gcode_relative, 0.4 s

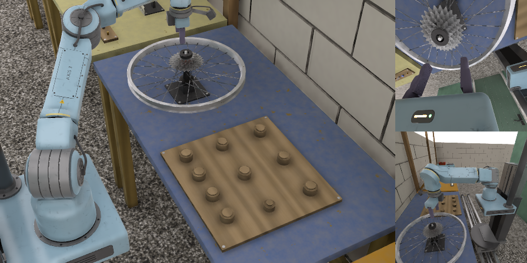R 569 385 1047, 0 -1 -100, -25 -97 1, 60. Base. Camera -16 -909 1949, 33 66 -67, 89 -45 -1

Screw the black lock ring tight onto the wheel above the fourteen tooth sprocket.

M2
